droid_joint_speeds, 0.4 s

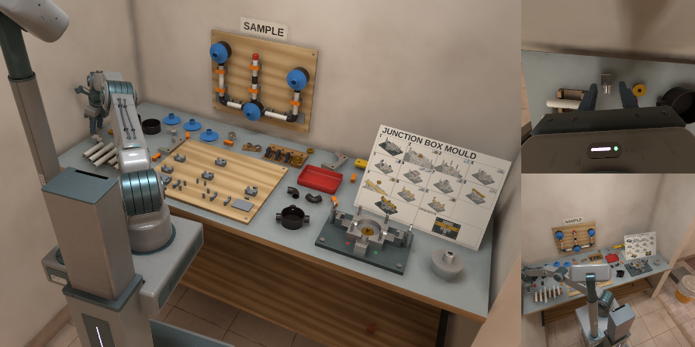R joints -38 68 15 44 -4 60 -49, 570 538 914, -1 24 -97, 100 5 1, 40. Torso joints 557. Base. Camera -752 -588 1868, 78 24 -58, 32 -95 4

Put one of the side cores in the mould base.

[-0.07, 0.12, -0.08, -0.01, 0.02, -0.17, 0.27, 0.64, 0.000, 0.000, 0.000, 0.000]
